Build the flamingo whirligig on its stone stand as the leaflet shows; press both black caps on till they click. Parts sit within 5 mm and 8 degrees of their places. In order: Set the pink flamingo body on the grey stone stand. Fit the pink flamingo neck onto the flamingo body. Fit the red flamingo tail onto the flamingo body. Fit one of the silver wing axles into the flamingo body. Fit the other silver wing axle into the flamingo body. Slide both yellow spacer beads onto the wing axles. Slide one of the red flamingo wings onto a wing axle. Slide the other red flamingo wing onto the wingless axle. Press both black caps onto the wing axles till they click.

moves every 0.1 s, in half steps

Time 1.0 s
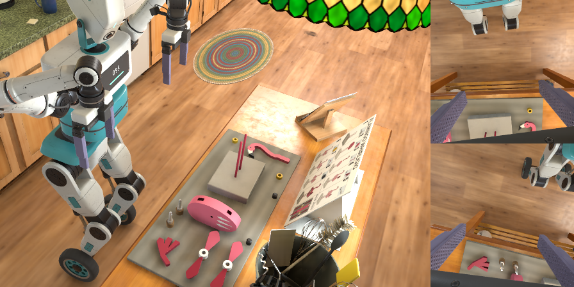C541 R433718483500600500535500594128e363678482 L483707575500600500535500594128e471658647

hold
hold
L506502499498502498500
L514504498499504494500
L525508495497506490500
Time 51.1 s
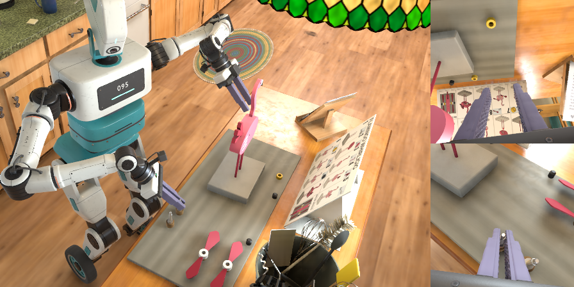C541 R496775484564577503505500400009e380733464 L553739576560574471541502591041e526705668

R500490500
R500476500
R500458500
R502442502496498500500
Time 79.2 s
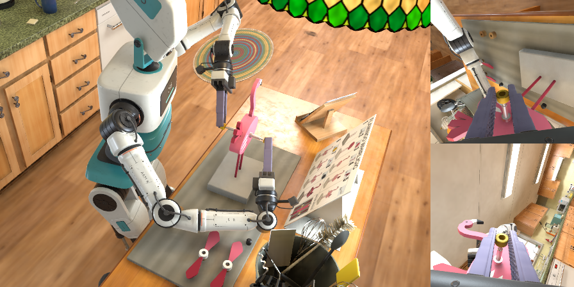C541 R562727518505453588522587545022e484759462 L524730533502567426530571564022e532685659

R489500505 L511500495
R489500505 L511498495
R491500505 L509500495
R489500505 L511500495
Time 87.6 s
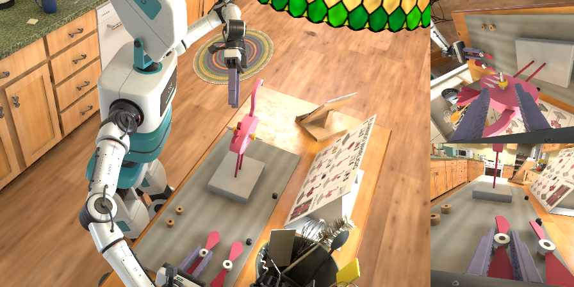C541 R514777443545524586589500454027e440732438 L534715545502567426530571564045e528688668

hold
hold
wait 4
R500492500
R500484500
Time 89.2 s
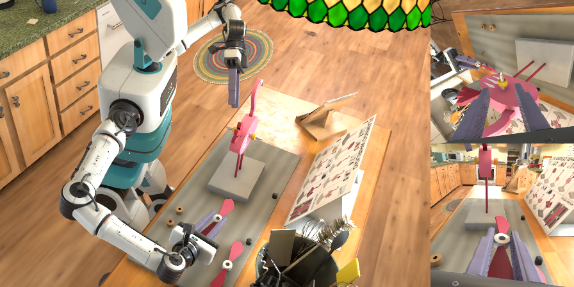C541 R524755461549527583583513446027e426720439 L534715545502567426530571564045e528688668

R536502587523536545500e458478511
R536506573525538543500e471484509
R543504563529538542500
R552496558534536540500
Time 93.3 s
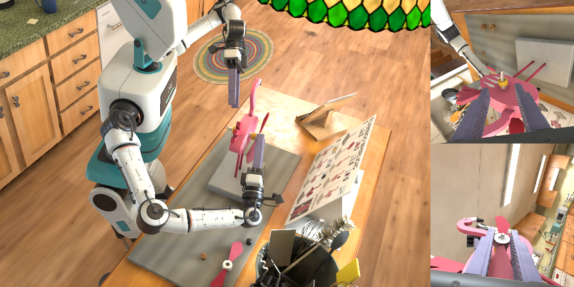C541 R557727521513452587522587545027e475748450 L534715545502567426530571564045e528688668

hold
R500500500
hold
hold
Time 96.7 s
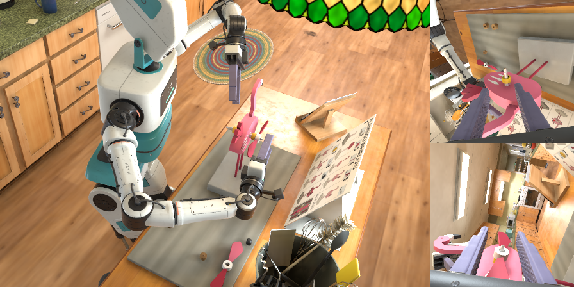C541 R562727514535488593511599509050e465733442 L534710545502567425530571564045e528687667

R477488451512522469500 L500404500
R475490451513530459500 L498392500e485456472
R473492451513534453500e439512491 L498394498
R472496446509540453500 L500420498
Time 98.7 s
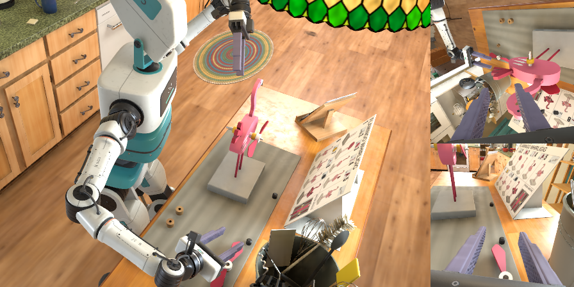C541 R532756437562539568573503432058e431723439 L534683545502567425530571564045e525676659

R497564453479492504500
R498546480
R501526494
R500512500
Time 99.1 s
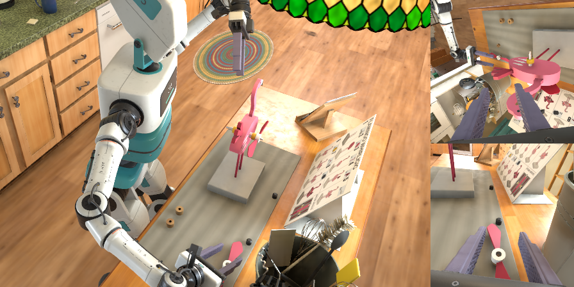C541 R532765433560543568575500434058e437730438 L534683545502567425530571564045e525676659

hold
hold
hold
R500508500500500502500
R500518500
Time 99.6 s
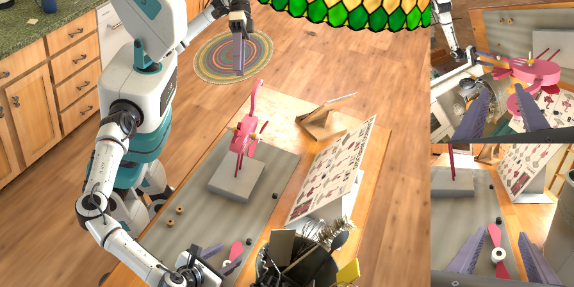C541 R532765433560543568575500434058e437731438 L534683545502567425530571564045e525676659

R502530500
R502538500498500500500
R500542502
R500538500
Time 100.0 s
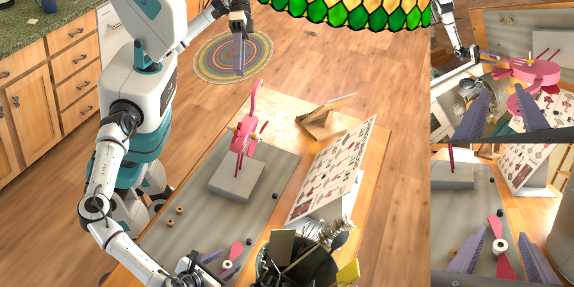C541 R532773433559544567575500434058e438733439 L534683545502567426530571564045e525676659

R500526500
R500516500
R500508500
hold
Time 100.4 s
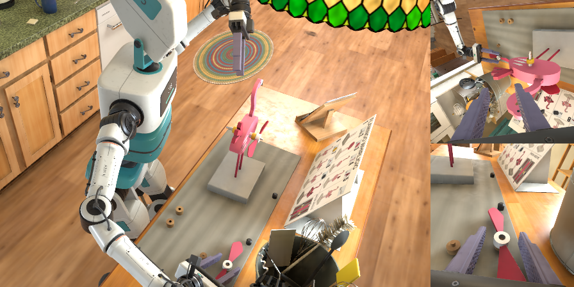C541 R532778433559544567575500434058e438735439 L534683545502567425530571564045e525676659

hold
R500500500500500500460
R500500500500500500460
R500500500500500500460
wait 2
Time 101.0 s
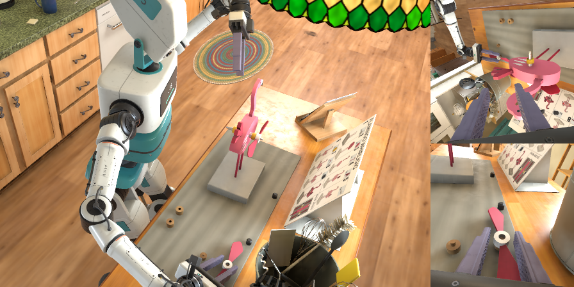C541 R532778433559544567575500434031e438735439 L534683545502567425530571564045e525676659

R500500502500500500460
R500500500500500500490
R500498500500500500490
R500498500500500500490
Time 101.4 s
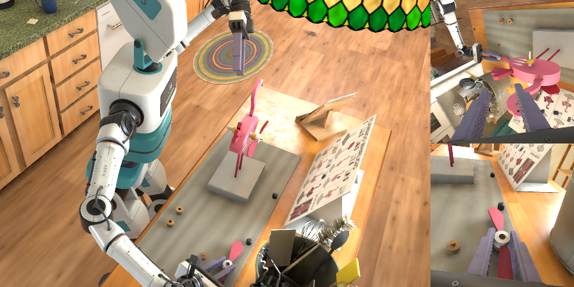C541 R532777433559544567575500434026e438735439 L534683545502567426530571564045e525676659

R500500500
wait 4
R500490500
R500478500
R500460502
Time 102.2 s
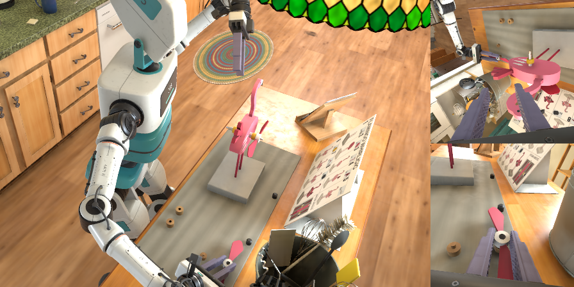C541 R532775433559544567575500434026e438734439 L534683545502567426530571564045e525676659

R499444506498502500500
R497428526488504501500
R494422552479506504500
R492426574477512505500e423372521
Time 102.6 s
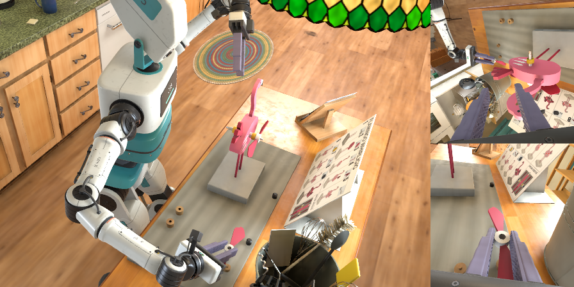C541 R532763437560549563574496432026e428719439 L534683545502567426530571564045e525676659

R492436584479520508500e425376536
R497444592484528512500
R503448599490536517500
R519448597498542520500
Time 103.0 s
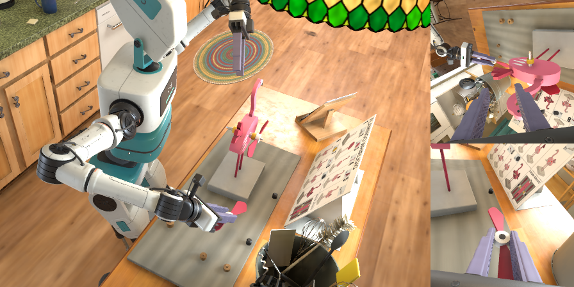C541 R531748459566564541558492419026e415693449 L534683545502567426530571564045e525676659

R534446590506542521500e529370566
R536456573506530517500e542394557
R527468549505516509500
R513480524
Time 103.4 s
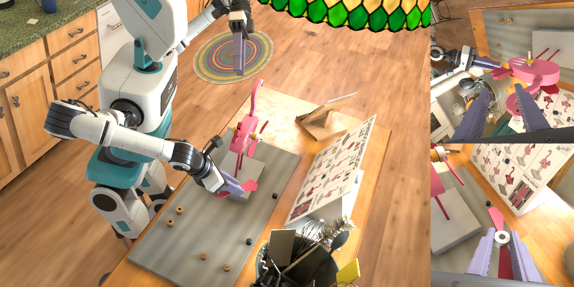C541 R538739475565571527539500408026e421671460 L534683545502567426530571564045e525676659

R505492507
R502498502
hold
hold
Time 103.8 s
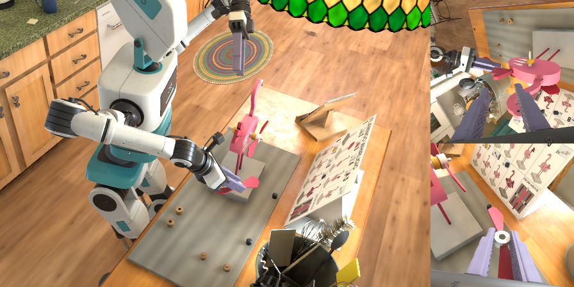C541 R538738476565570528539500408026e422670460 L534683545502567426530571564045e525676659

B499500496
B498500487
B497500476
R498498498 L498500498 B496500465
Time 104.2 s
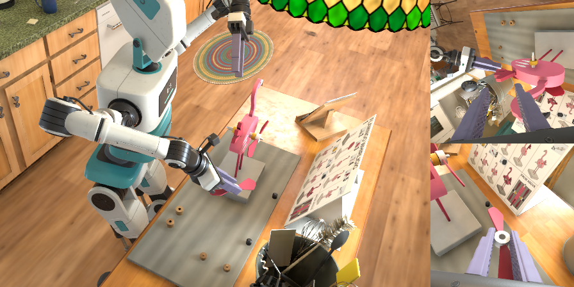C541 R534738472566571525535500406026e417670462 L532683542499567425533571563045e527676656

B495500454
R498500498 L498500498 B493500445
R498500498500502500500 B492501438
B492501432
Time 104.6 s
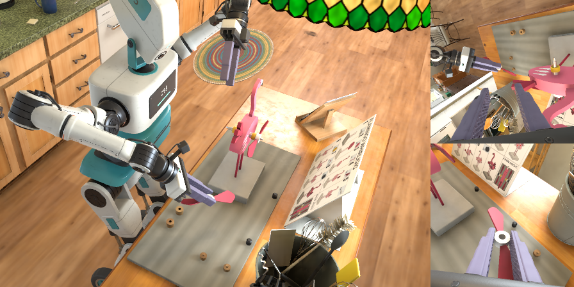C541 R516738461569570516522501402026e395671468 L524683530489567426541571558045e536676642

B491501427
R500502500500500502500 B491500424
B491500422
L498500500 B491501423
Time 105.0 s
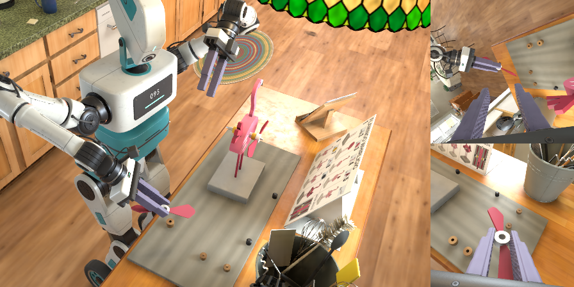C541 R484738449571571500499500400026e368670483 L508683514473567431553571547045e545676620

B491501425
R500498502 B491501430
B492500435
B493500442
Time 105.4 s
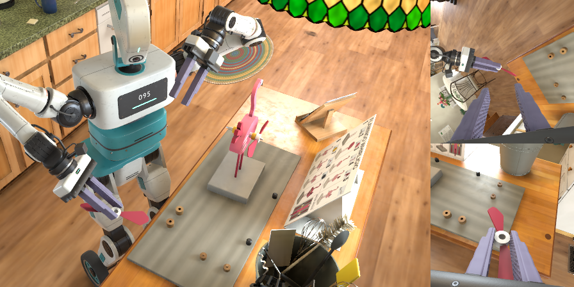C541 R451738444569571484477500403026e346670503 L488683503458567439562571534045e548676599

R502500500 B494500451
L502500500 B495500461
R502500500 B497500471
B498500483
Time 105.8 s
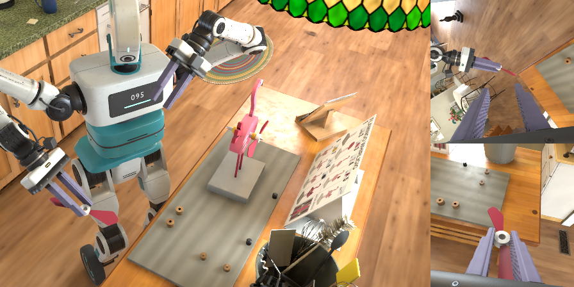C541 R429738445566571474463500407026e336670516 L474683498449567445566571525045e548676586

R504502498 L504500500 B499500494
hold
hold
hold
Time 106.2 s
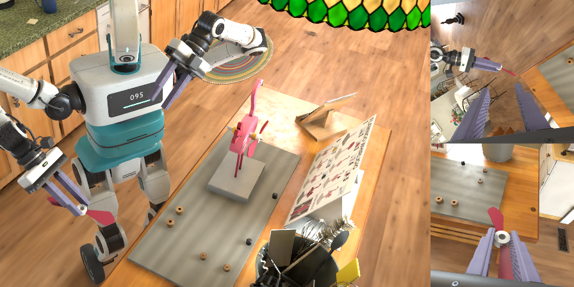C541 R428738445565571473462500408026e335670517 L474683498449567446567571524045e548676585

hold
hold
hold
Re492510497
Re481526490
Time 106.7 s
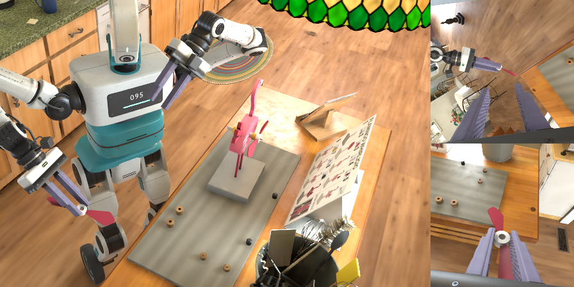C541 R428738445565571473462500408026e335671516 L474683498449567446567571524045e548676585

Re473536487
Re474540485
Re474544483
Re474548481
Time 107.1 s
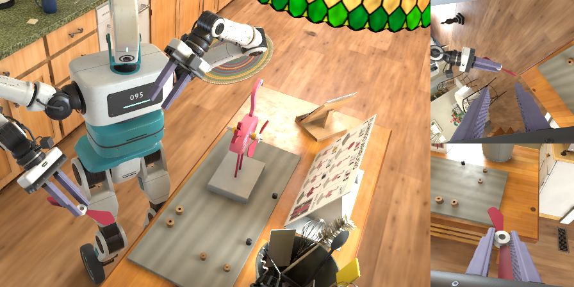C541 R428738445565571473462500408026e329679513 L473683498449567446567571524045e548676585

Re476552479
Re478556479
Re483560476
Re485562476
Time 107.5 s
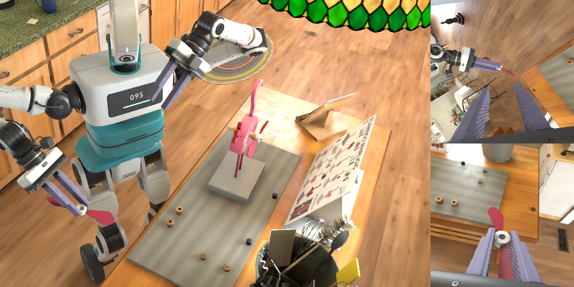C541 R428738445565571473462501408026e324692509 L474683497449567446567571524045e548676585

Re489562475
Re491568473
Re495568473
Re501558476
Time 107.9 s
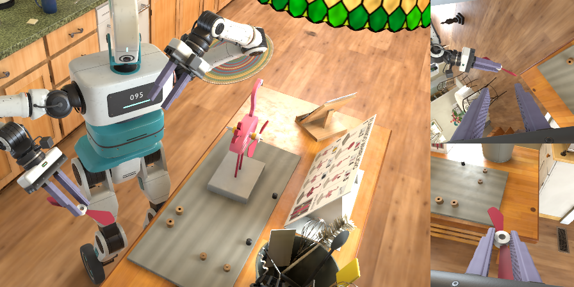C541 R428738445565571473462501408026e322706503 L473683498449567446567571524045e548676585

R507498505e507558471
R521490512500498502500
R536482520496492502500e547606427
R555476528492484501500e576600416
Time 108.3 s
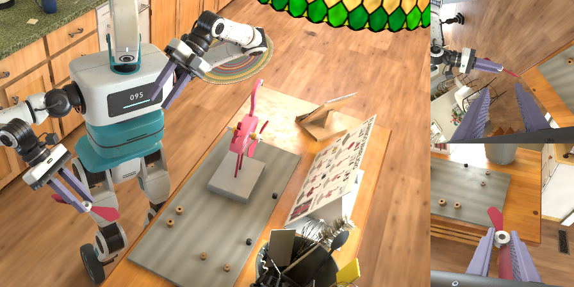C541 R432736447566571474464499407026e327724492 L473683497449567446567571524045e548676585

R574468539488474501500
R585468550484460498500
R588474556478448496500e574524450
R590482561477442489500e560520465
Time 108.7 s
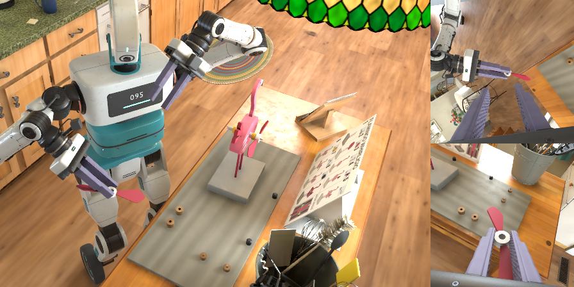C541 R449729458572568485492487401026e346735477 L474683497449567446567571524045e548676585

R589486567480442484500
R586494572482444480500
R586498576483446474500
R583504580484448468500
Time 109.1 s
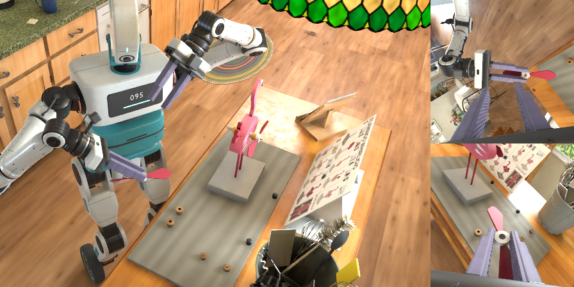C541 R466728471581558506526473407026e359742472 L474683497449567446567571524045e548676585

R579506584484450464500
R577508585482454460500
R575508585483458456500
R571508585481464452500
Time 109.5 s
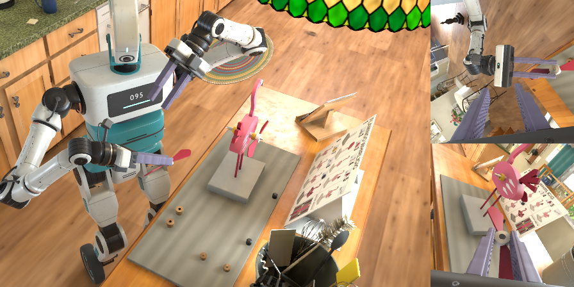C541 R484729489588537531546451426026e371758474 L473683497449567446567571524045e548676585

R567506584482468450500
R563504582480472447500
R559502579476476447500
R558500575474482447500
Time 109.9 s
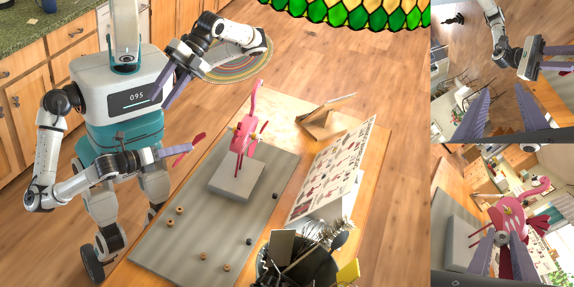C541 R498731507587508549538425446026e385775485 L473683497449567446567571524045e548676585

R556500573472486446500
R556498573470490446500
R558494573468494446500
R562492572473498459500
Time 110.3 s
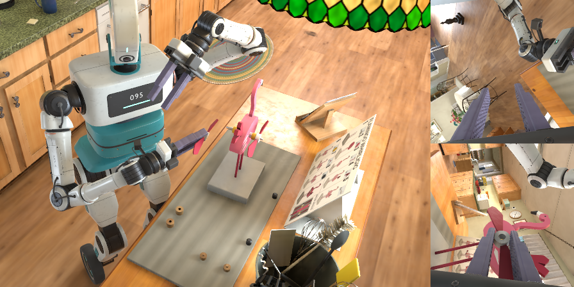C541 R513730526579483559502405469026e400786499 L473683497449567446567571524045e548676585

R565492568481500474500e567510544
R547492548489502487500
R526494523
R509498507
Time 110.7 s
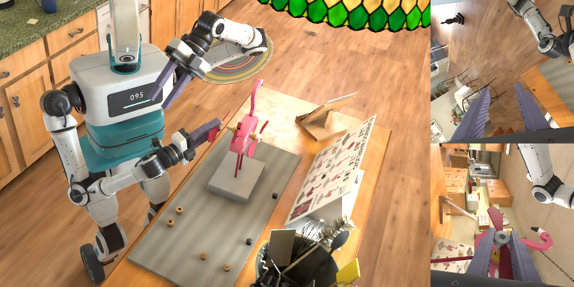C541 R523728536577478560490403478026e411787505 L474683498449567446567571524045e548676585

hold
hold
R500500498
R504500496
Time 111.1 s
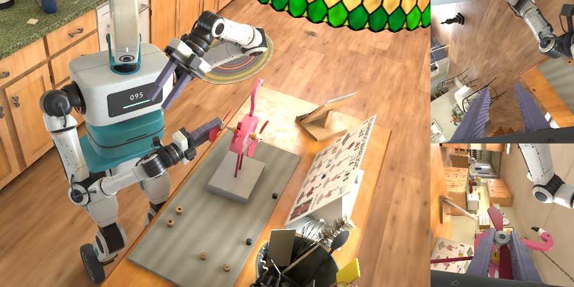C541 R523728536577478560490403478026e411786505 L473683498449567446567571524045e548676585

R509500495502500498500
R511500495
R511502495502500500500
R509500495502500500500
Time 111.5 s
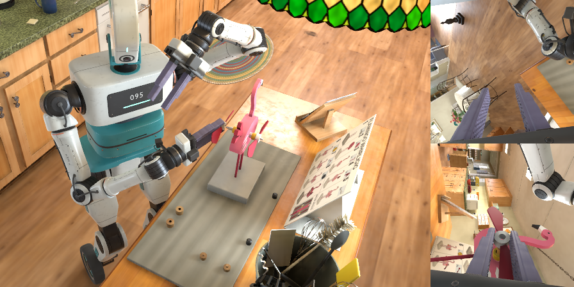C541 R526728535577477560489403477026e412786506 L474683497449567446567571524045e548676585

R509500493
R511500493
R511500495
R510500497
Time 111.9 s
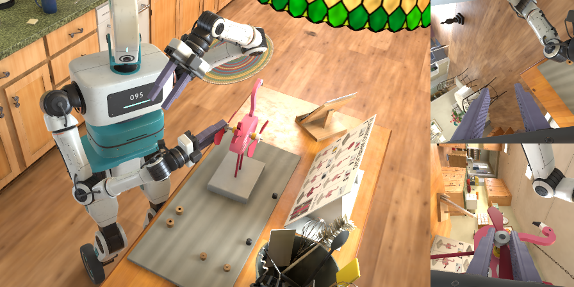C541 R528728534577477560489403476026e414785506 L474683497449567446567571524045e548676585

R511500495
R511498495
R511500495
R511500495
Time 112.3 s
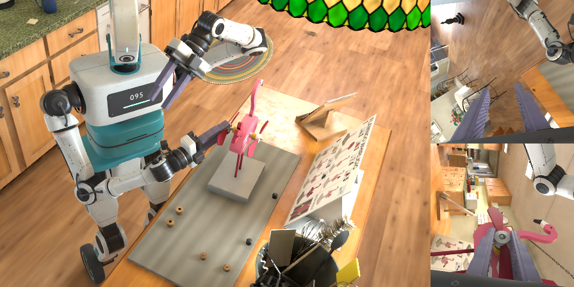C541 R530728533577477560489403476026e416784506 L474683497449567446567571524045e548676585

R509500495
R511500495
R511500495
hold
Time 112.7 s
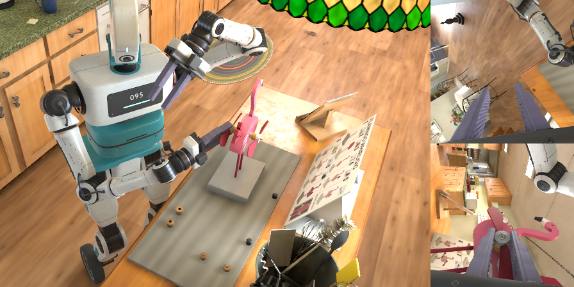C541 R532728532577477560489403476026e418784505 L474683497449567446567571524045e548676585

hold
hold
R500500500
R500500500500500500524
hold
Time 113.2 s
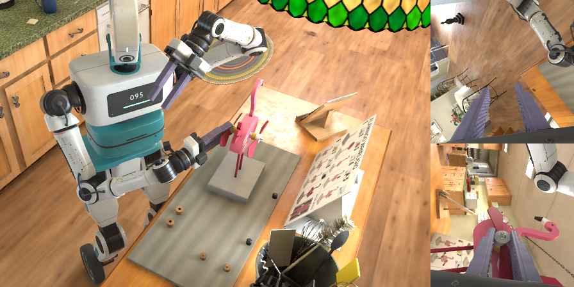C541 R532728532577477560489403476026e418783505 L474683497449567446567571524045e548676585

hold
hold
hold
hold
R496502498 L504492504
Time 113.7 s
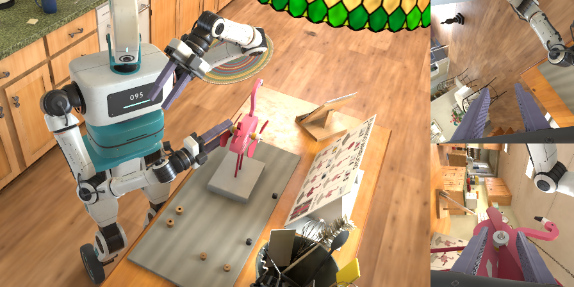C541 R532728532577477560489403476050e418783505 L473683497449567446567571524045e548676585

R489504491 L513480512
R478506481 L534462516504498502500
R465510472 L564446519509494509500
R456514465 L592446519514488516500
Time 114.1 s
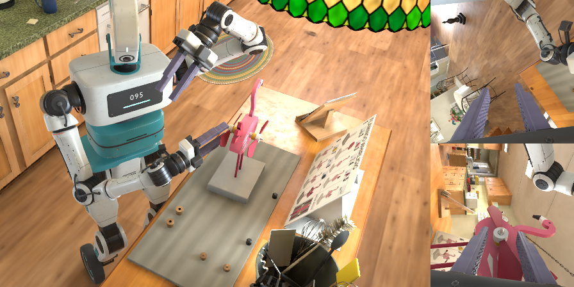C541 R529729529577477560489403476050e414785504 L479677500448567447565571526045e548676587

R452516462500498502500 L611458511522482521500
R456512461498494514500 L619478502527478525500e506506505
R463510455498486534500 L623500494529474529500e510512503
R473506453496484550500 L624518490531470530503e512520499
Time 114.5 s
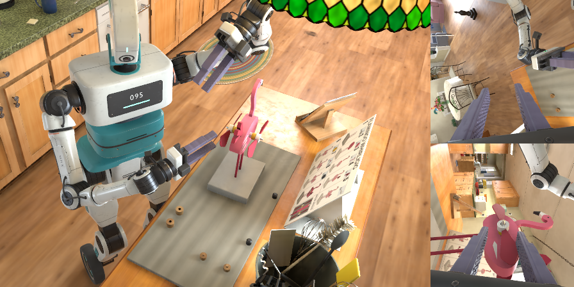C541 R518732520576487564503403477050e406782496 L506670502443566451544575550045e550678589

R485504452495490560500 L622536488531468530500e516524498
R494500451495502562500 L614550487529466529500
R500500446495514560500 L610560488527464529500
R507500440496524556497 L604572490525464529500
